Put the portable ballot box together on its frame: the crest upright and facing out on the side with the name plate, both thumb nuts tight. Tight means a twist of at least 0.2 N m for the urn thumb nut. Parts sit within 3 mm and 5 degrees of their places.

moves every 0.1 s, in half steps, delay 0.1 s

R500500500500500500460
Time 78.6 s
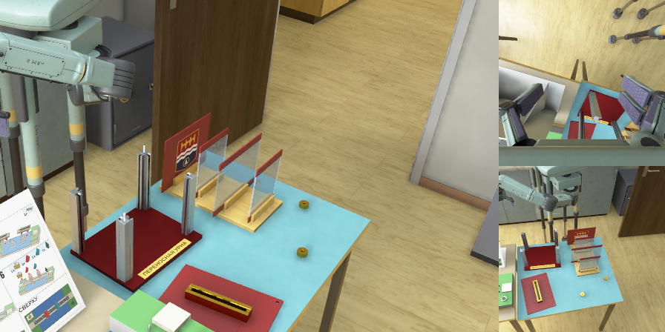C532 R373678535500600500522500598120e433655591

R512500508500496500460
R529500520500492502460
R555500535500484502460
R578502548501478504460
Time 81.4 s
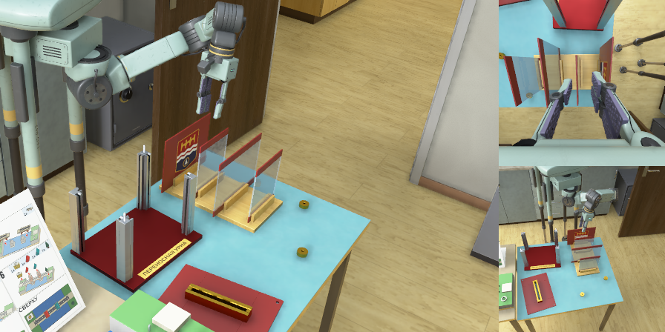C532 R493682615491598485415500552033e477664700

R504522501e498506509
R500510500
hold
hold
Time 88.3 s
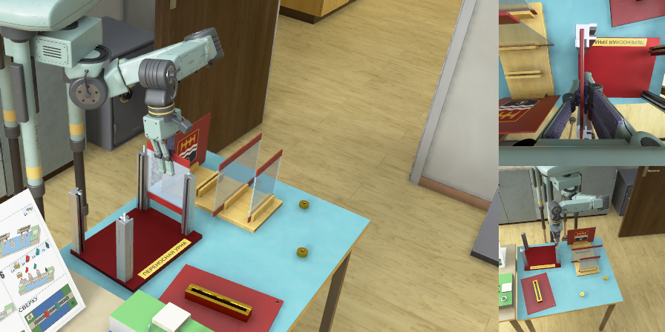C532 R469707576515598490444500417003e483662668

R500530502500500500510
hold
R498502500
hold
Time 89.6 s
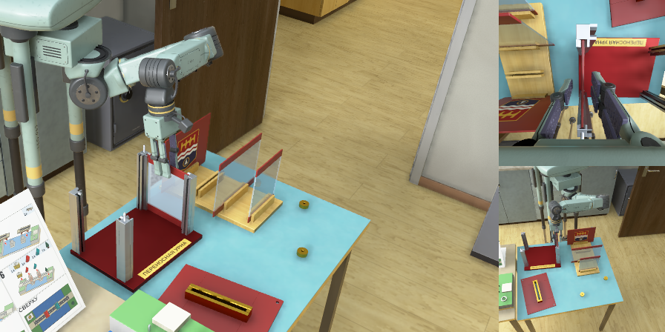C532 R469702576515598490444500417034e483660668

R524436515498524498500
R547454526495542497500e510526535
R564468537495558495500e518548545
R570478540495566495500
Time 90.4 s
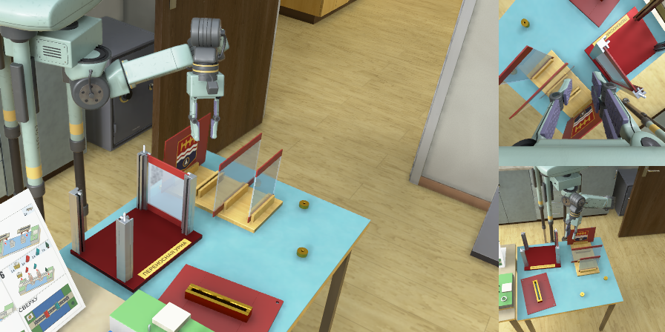C532 R490685589506597475404499473034e484669683

R568480540494566499500e496504519
R567484543492568500500e497500513
R562488541492564500500e495490505
R552504531494552501500e500498498
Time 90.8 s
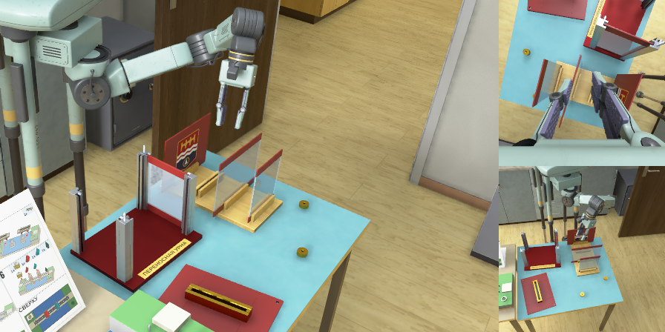C532 R505680598492595470403499524034e483669689

R537522520496536501500e502504500
R519532510500520498500e498502509
R505532505e497504513
R500520500e500504508
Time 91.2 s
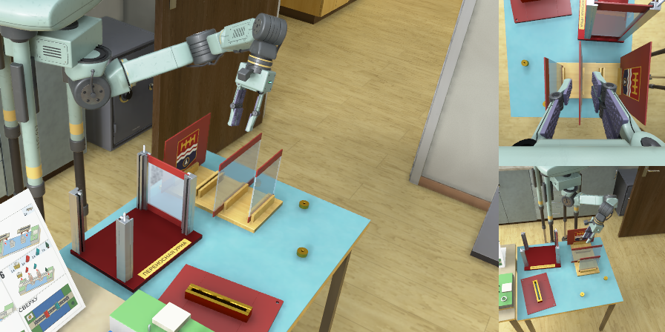C532 R514683604482594470414500551034e483669689

hold
hold
hold
R500518500
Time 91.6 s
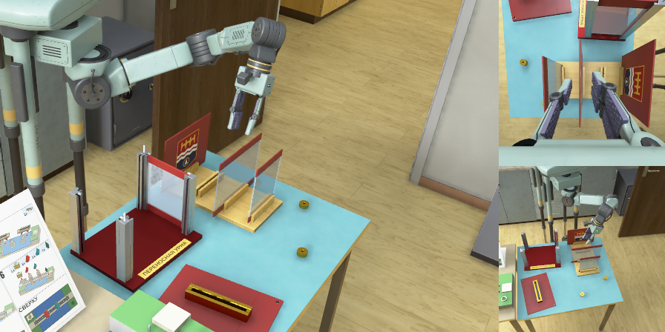C532 R514686604483594471414500552034e483670690

R500542500
R500570500
R500588500
R500592500
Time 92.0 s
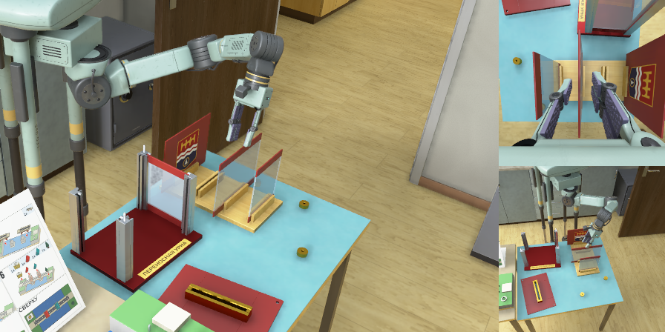C532 R514697604483594471414500551034e483675693

R500586500500500502466
R500560500
R500538500
R500518500
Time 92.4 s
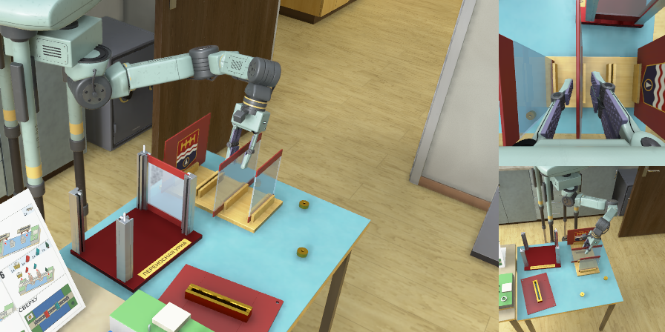C532 R514714604482594471414500551027e484685697

hold
hold
hold
hold
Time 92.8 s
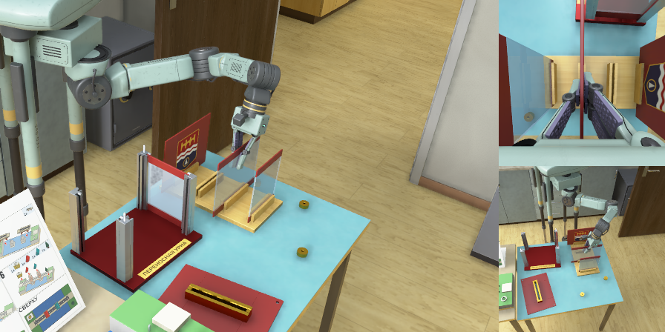C532 R514715604482594471414500551003e484686697

hold
R500478500
R500452500
R498424500
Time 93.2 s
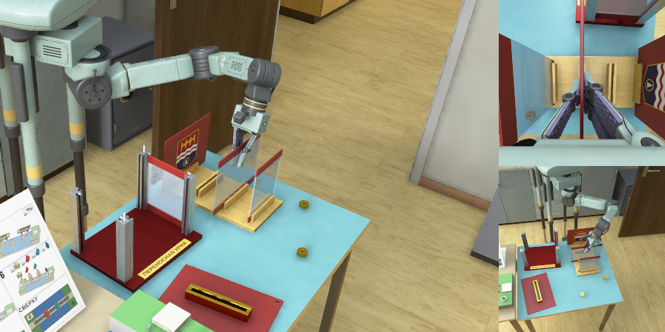C532 R514712604482594471414500551003e484685697

R498402500
R500394500
R500394500
R500392500
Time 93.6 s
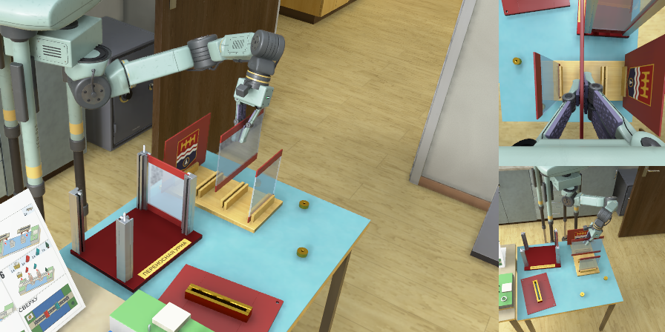C532 R514691604482594471414499551003e484675692

R498396498
R495402497
R489416494
R470444484
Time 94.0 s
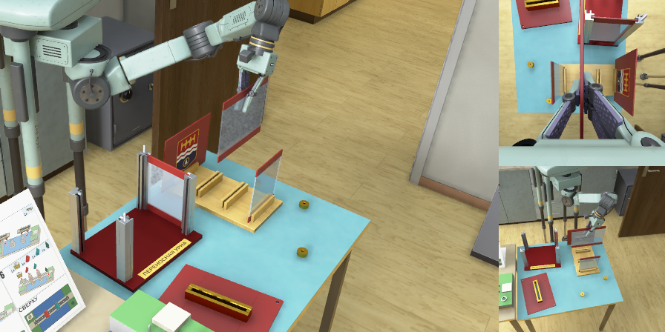C532 R513669603482594471414499552003e481662684

R451474474
R431490464498502500500
R414496455
R405498451498502500500
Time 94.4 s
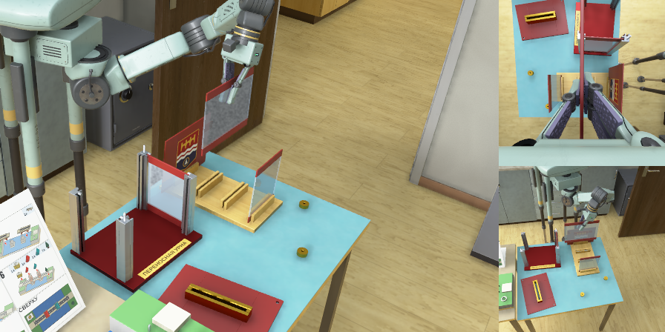C532 R501663597482594470415500552003e479657682

R403498452
R405498451500504502500
R407500451
R410500452498502500500e500492471
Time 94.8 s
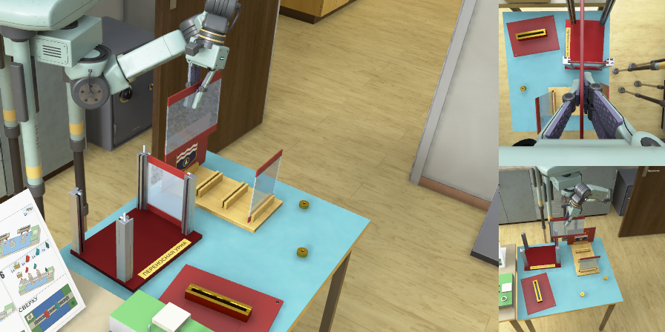C532 R482663587482594471415500553003e479655680

R408498453498502500500e506502462
R407498451e511510446
R407498451498502502500e509508439
R408498453e499498441
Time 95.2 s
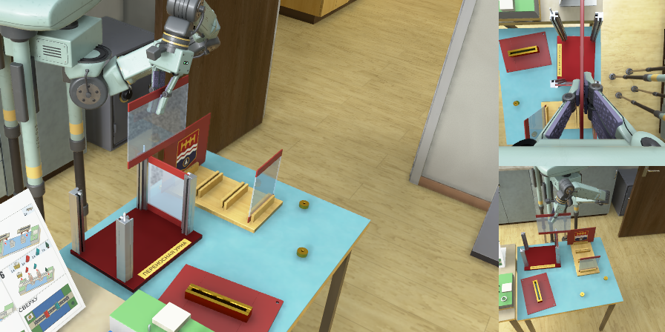C532 R459663575481594471416500554003e480654670

R408498453498502500500e499502433
R417500457e498502435
R426506463500502502500e497506439
R454518477e505522456
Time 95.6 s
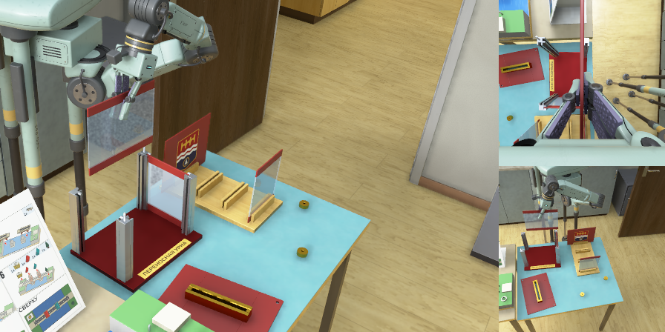C532 R442664566480593470417500555003e480654656

R479528488498502500500e511528477
R495522497
R498512500
hold
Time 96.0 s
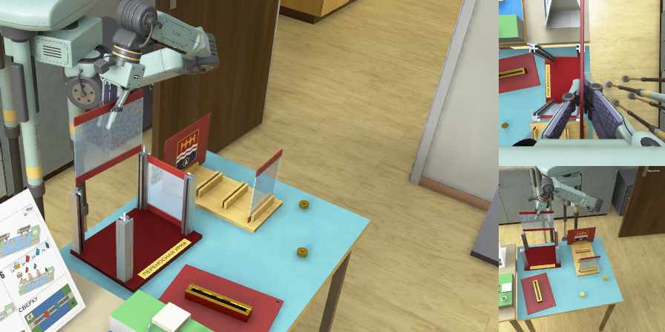C532 R435669562480593470417500556003e481658650

R502500500
hold
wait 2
R500502502
R500508502
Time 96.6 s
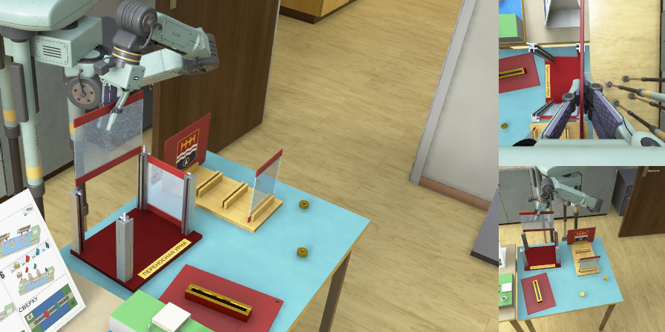C532 R435669562480593470417500556003e481659650

R502510502
R503508503
R503504503
R500504502
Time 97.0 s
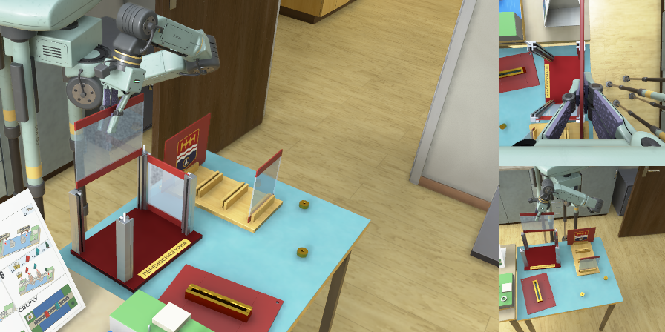C532 R436671563480593470417500556003e482660651

R500508502
hold
hold
R498498500502500500500
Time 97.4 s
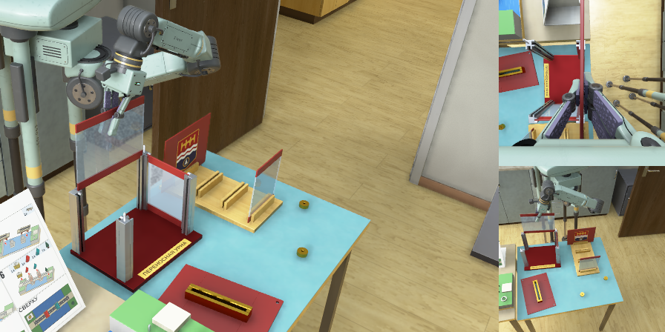C532 R436673563480593470417500556003e482661652

hold
R500500500
R500514498
R500530498502500500500
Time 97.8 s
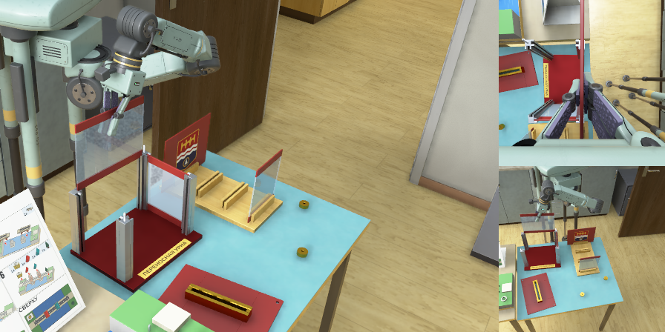C532 R436673563480593470417500556003e482661652

R498546498504500499500
R498554498
R500570498
R500584500
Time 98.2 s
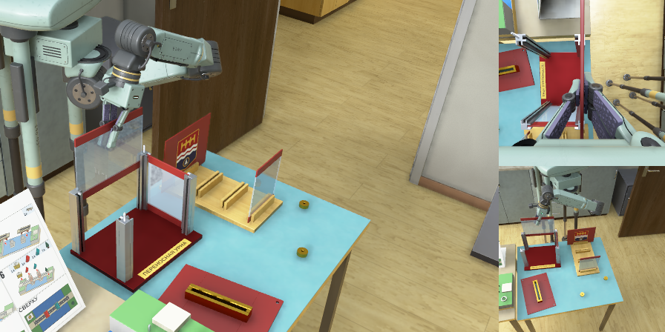C532 R435681562480594472417499556003e484665652

R500590500
R500588500500500498500
R500580502
R500572502
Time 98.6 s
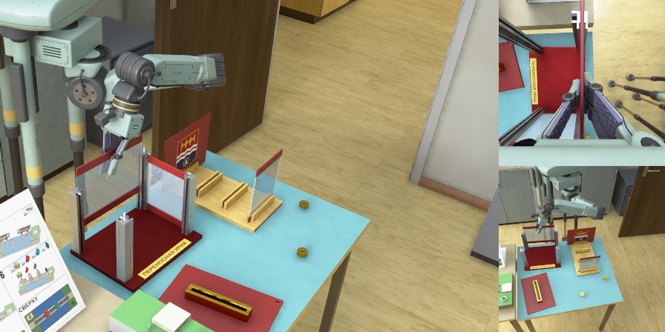C532 R435703562481594472417500556003e488674655

R500550500
R500528500500500500510
R500512500
hold
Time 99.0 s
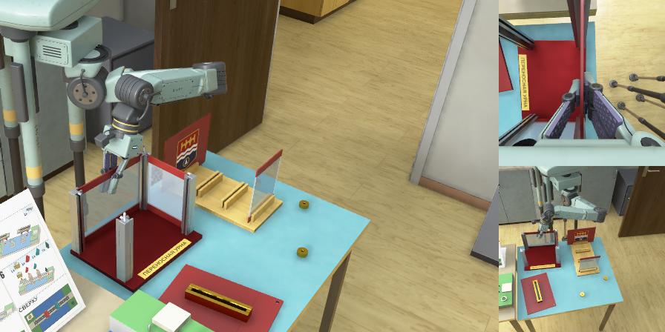C532 R435714562481594472417500556004e489680656

hold
hold
hold
R500478500502500500518
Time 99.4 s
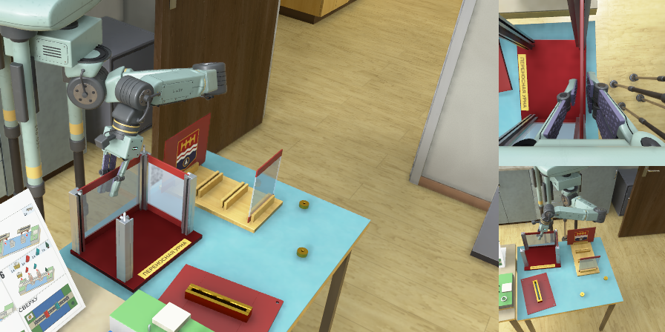C532 R435715562481594472417500556016e489680656

R500454500
R500428500
R500412502e490466490
R504418507
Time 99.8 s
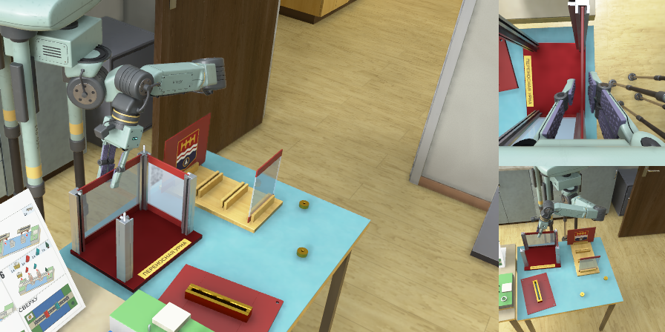C532 R435708562481594472417500556022e488675655

R512434518
R528454543500498500500
R544470568
R555480582500498500500
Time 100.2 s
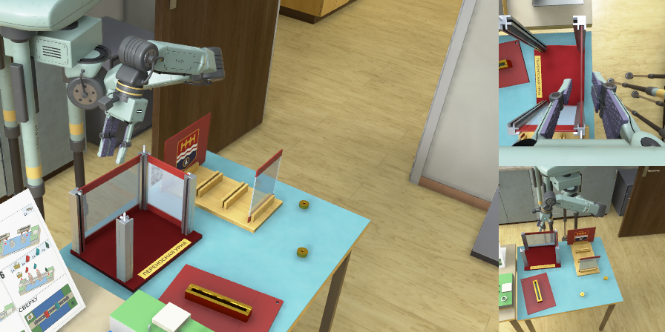C532 R438691567481594472417500556034e487670658

R556484588500498500500
R557486590
R559486589500498500500e490516594
R558488587e477500601
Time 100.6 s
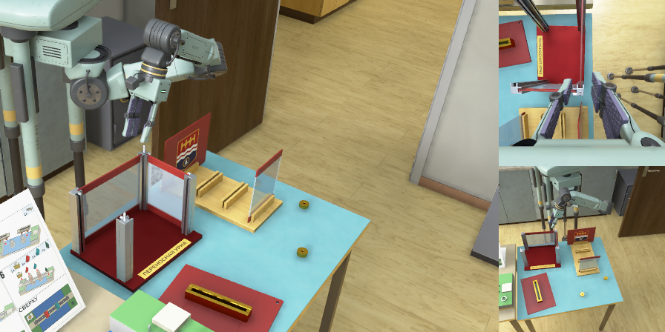C532 R450686586482594471416500554034e487675678

R556488588502498502500e464486606
R559486589e454478605
R556486588502498500500e453486592
R556488586e453492582
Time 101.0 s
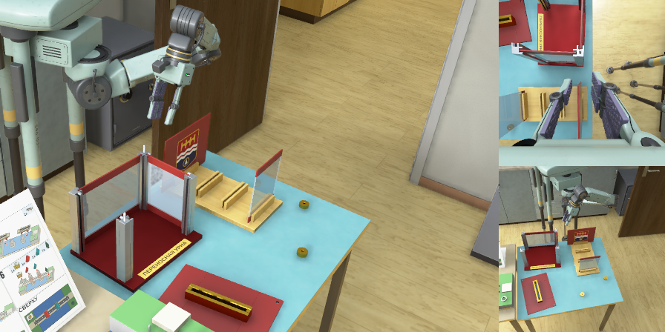C532 R462684604481594471415500553034e480673701

R553490581502498500500e452490572
R541500565e457490557
R530512544502498500500e465494545
R515522523e479500527
